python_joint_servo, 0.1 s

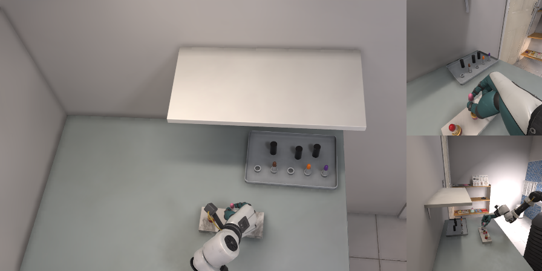R joints 11 32 126 -9 -96 108, 478 -427 113, 65 2 -76, 1 -100 -2, 3, tips 15 33 124, 16 58 126, 6 45 62, -10 43 56, -22 42 51. Torso joints 241. Base. Camera -42 -217 1438, 51 -15 -85, -43 -90 -10
arm.servo_j([0.193, 0.567, 2.201, -0.152, -1.680, 1.887])
arm.gripper.move(0.003)
arm.move_thumb(0.015, 0.033, 0.124)
arm.move_index(0.016, 0.058, 0.126)
arm.move_middle(0.006, 0.045, 0.062)
arm.move_ring(-0.010, 0.043, 0.056)
arm.move_little(-0.022, 0.042, 0.051)
torso.move(0.241)
base.move(0.000, 0.000, 0.000)

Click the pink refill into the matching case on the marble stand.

arm.servo_j([0.153, 0.556, 2.227, -0.152, -1.662, 1.892])
arm.gripper.move(0.000)
arm.move_thumb(0.017, 0.046, 0.120)
arm.move_index(0.018, 0.046, 0.122)
